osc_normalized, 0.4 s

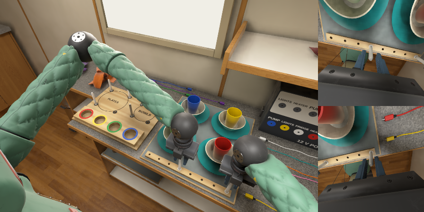R 504 -406 102, -1 0 -100, 0 -100 0, 22. L 504 -207 101, 0 0 -100, 0 -100 0, 30. Base. Camera 137 -334 765, 62 37 -69, 49 -87 -3

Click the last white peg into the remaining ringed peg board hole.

[-0.002, -0.001, -0.174, 0.000, 0.000, 0.000, 0.60, -0.001, -0.001, -0.176, 0.000, 0.000, 0.000, 0.59, 0.000, 0.000, 0.001]
